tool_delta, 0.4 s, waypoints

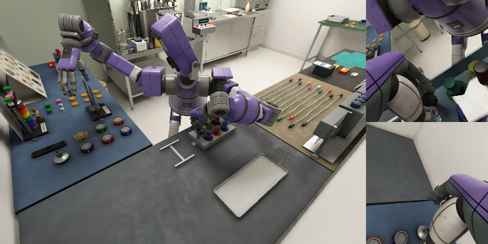R -405 365 658, 0 100 0, -6 0 -100, 96, tips 15 -12 123, 21 106 124, 4 106 125, -13 107 122. L 82 572 646, -1 100 0, 61 0 -79, 19, tips 15 -30 124, 23 -64 125, 5 -64 125, -10 -43 56. Base. Camera 672, 1 64 77, 100 -1 0

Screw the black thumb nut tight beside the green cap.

R500501500500500500500 L500500500500500493501t501501500i500499500m500499500r500500500 B500500500
